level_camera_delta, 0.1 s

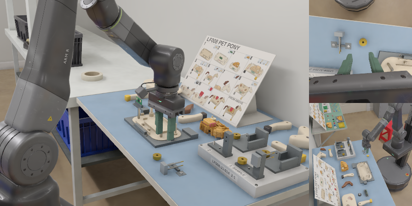R 45 457 953, 0 100 0, -64 0 77, 40. Base. Camera 545, 1 36 93, 100 -3 0

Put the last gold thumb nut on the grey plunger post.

R482526495500488500500 B500500500
